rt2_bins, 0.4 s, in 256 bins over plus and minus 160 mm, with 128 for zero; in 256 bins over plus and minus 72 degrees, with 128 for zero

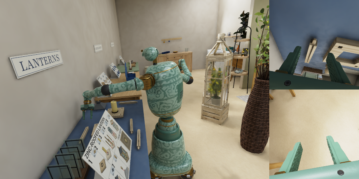R 82 -710 200, 42 -49 -76, -77 -64 -1, 52. L 549 501 78, -32 51 -80, -85 -53 0, 54. Base. Camera -434 1242 689, 50 -80 -33, -86 -50 -10

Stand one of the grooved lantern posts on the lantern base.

0 128 128 128 128 128 128 135 129 131 123 129 129 127 137 128 128 128
